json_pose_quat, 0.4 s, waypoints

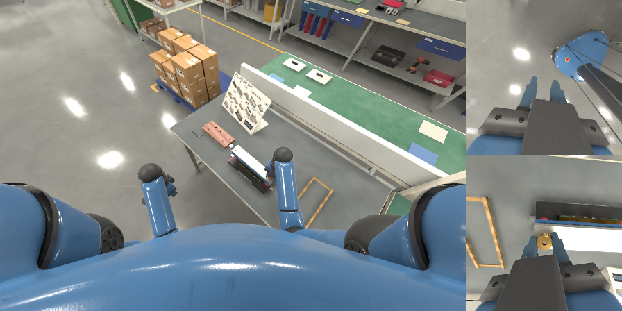R 419 -205 143, 0 0 -100, 50 86 0, 31. L 324 304 179, 0 0 -100, -60 -80 0, 30. Base. Head 0 60. Camera 97 0 928, 50 0 -87, 0 -100 0
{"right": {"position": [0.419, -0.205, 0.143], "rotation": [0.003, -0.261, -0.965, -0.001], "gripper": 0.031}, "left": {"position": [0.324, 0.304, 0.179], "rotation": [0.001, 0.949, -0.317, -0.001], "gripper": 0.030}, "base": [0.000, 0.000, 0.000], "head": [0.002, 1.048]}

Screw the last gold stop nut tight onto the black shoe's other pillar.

{"right": {"rotation": [0.002, -0.664, -0.748, -0.001], "gripper": 0.001}}
